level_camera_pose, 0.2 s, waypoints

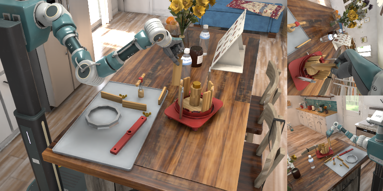R 136 596 1140, 46 88 -8, 21 -2 98, 0, tips 15 38 124, 16 58 125, 6 45 63, -10 42 56, -22 42 51. Base. Camera 904, -1 56 83, 100 2 0
R534649535546588492521498598000t500500500i500500500m500500500r500500500l500500500 B500500500

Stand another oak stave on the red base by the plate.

R547651528549587494517497598000t501511496i502490496m500499501r500500501l501500501
